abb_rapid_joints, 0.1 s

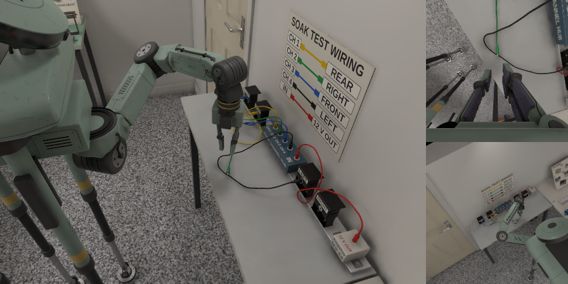R joints -62 106 65 121 -117 -102 52, 588 -18 150, 1 0 -100, 89 -46 1, 22. Torso joints 576. Base. Camera 375 -657 756, 19 73 -66, 97 -26 -1
MoveAbsJ [-62.1,105.8,64.9,121.5,-116.8,-101.6,51.8], vmax, fine, tool0;
g_MoveTo 22.4;
Set_torso [575.6];
Set_base [0.0,0.0,0.0];

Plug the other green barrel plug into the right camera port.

MoveAbsJ [-62.5,105.0,66.1,121.4,-115.9,-101.5,52.0], vmax, fine, tool0;
